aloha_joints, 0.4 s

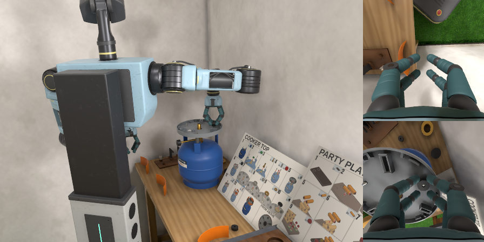R joints 71 70 -79 110 -98 86 -55, 437 -313 997, 0 0 -100, 9 -100 0, 12, tips 18 -14 131, 19 14 131, -19 15 131, -19 -15 131. L joints 5 6 -26 106 8 -107 -27, 383 116 848, 0 0 -100, -57 82 0, 12, tips 18 14 131, 19 -14 131, -19 -14 131, -19 14 131. Torso joints 788. Base. Camera -959 -549 1466, 91 26 -31, 26 -97 -5
[0.079, 0.111, -0.454, 1.853, 0.143, -1.875, -0.479, 0.11, 0.018, 0.014, 0.131, 0.019, -0.014, 0.131, -0.019, -0.014, 0.131, -0.019, 0.014, 0.131, 1.247, 1.228, -1.381, 1.927, -1.712, 1.500, -0.966, 0.11, 0.018, -0.014, 0.131, 0.019, 0.014, 0.131, -0.019, 0.015, 0.131, -0.019, -0.015, 0.131, 0.788, 0.000, 0.000, 0.000]

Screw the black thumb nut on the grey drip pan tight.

[0.079, 0.111, -0.454, 1.853, 0.143, -1.875, -0.479, 0.10, 0.018, 0.014, 0.131, 0.019, -0.014, 0.131, -0.019, -0.014, 0.131, -0.019, 0.014, 0.131, 1.241, 1.224, -1.382, 1.922, -1.716, 1.494, -1.217, 0.11, 0.018, -0.015, 0.131, 0.019, 0.014, 0.131, -0.019, 0.015, 0.131, -0.019, -0.015, 0.131, 0.788, 0.000, 0.000, 0.000]
